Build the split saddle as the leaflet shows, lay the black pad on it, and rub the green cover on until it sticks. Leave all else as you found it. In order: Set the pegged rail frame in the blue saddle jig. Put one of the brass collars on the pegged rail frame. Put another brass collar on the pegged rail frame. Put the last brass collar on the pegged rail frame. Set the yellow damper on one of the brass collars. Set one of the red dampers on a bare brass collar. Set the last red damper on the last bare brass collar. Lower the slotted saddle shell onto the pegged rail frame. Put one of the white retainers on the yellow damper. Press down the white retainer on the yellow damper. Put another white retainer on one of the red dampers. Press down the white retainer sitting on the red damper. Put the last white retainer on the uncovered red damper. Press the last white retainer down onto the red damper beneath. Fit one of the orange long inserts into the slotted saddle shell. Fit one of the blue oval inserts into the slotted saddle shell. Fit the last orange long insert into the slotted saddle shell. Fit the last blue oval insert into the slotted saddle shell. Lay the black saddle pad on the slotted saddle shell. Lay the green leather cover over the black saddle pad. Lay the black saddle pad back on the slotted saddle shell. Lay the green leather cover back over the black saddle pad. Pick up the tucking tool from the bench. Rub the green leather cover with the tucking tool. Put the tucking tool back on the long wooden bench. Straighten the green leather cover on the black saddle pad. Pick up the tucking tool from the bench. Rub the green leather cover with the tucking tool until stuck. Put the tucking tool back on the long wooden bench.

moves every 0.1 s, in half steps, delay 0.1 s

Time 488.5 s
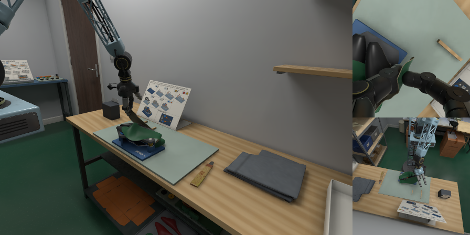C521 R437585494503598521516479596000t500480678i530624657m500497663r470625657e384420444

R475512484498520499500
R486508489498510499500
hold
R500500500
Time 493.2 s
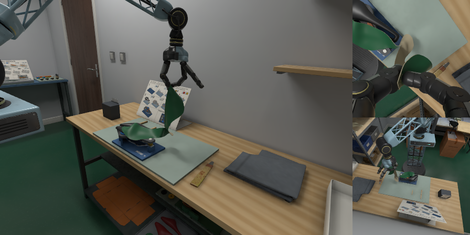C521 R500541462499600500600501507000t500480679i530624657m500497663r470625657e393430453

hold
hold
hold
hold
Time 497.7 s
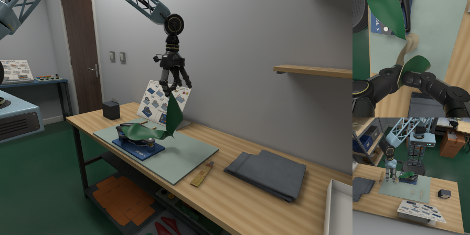C521 R496548461499600499555501583000t500480679i530624657m500497663r470625657e396423443

R494506498500474500500
R496508500500474500500
R496508500500472500500
R494508498500472500500
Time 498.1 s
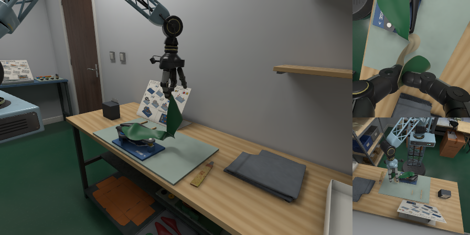C521 R495549460499600499537501593000t500480679i530624657m500497663r470625657e397422441

R496504500500482500500
hold
hold
hold
hold
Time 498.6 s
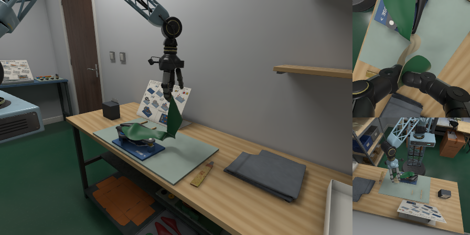C521 R494550460500600499529501596000t500480679i530624657m500497663r470625657e398421440

hold
hold
hold
hold
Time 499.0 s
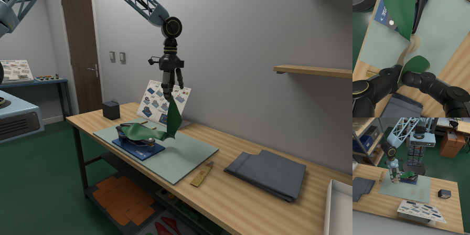C521 R494550460500600499529501596000t500480679i530624657m500497663r470625657e398421440

hold
hold
hold
hold
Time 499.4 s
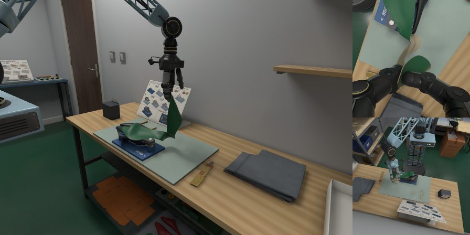C521 R494550460499600499529501596000t500480679i530624657m500497663r470625657e398421440

hold
R486500503
R474502507
R466502509e476492501
R462504511e472492503
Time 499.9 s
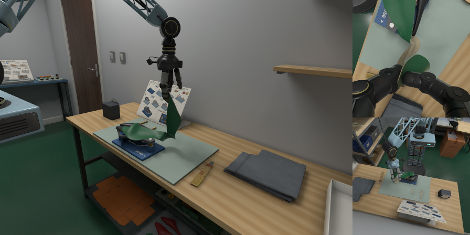C521 R491550461500600499529501596000t500480679i530624657m500497663r470625657e394420440

R455506514e469490500
R450506516e467488496
R443508516e465486495
R436514519e463486495
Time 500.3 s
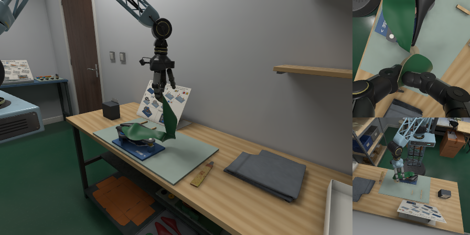C521 R481551464500600499529501596000t500480679i530624657m500497663r470625657e387417439

R429522522502500501500e463488495
R425528521503500499500e464488494
R426534519504500498500e465490495
R427540518506500499500e471492498
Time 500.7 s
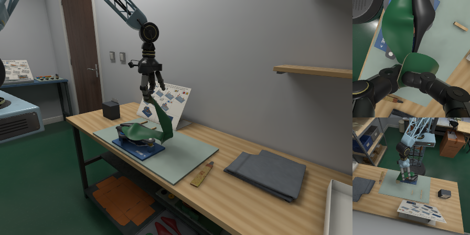C521 R466557469500600500529500596000t500480679i530624657m500497663r470625657e380415438

R432544518
R437544517504500500500
R444546517506498499500
R451542514506498499500
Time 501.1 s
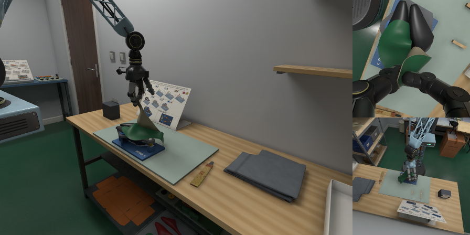C521 R451566473501600504530496595000t500480679i530624657m500497663r470625657e376415439

R458538511506500499500
R463534510
R469530508504500500500
R471526508504500500500
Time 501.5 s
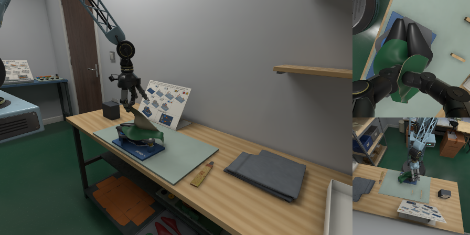C521 R443574476502600506529493595000t500480679i530624657m500497663r470625657e376415440

R477522507503500499500
R481516504503500499500e494504506
R487510501e496502502
hold
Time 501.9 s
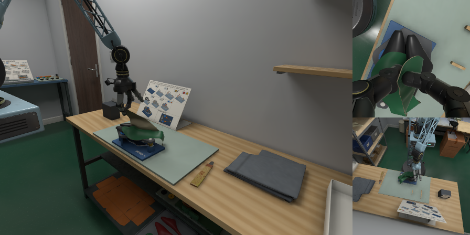C521 R438579477502600509529491595000t500480679i530624657m500497663r470625657e375416441

hold
hold
hold
hold
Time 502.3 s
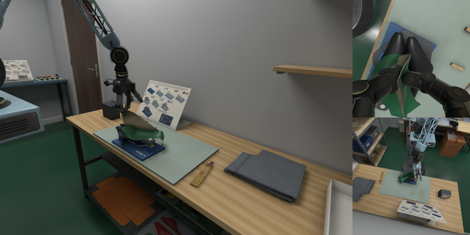C521 R438579477502600509529491595000t500480679i530624657m500497663r470625657e375416441

hold
hold
R502498501
R507492500
R515482498498500499500
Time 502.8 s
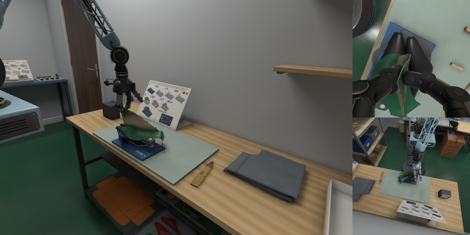C521 R438578477502600509529491595000t500480679i530624657m500497663r470625657e375416441

R521476497
R521474497497500501500
R524472496
R527468496497500501500
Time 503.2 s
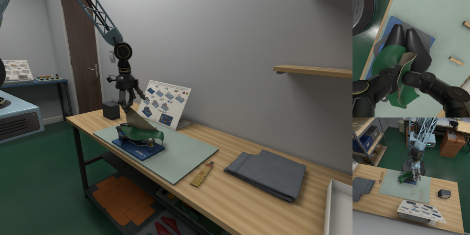C521 R443573476502600507529492595000t500480679i530624657m500497663r470625657e375415439

R532464494494500501500
R535462494
R541458491494500501500
R545456486494500501500e504498498
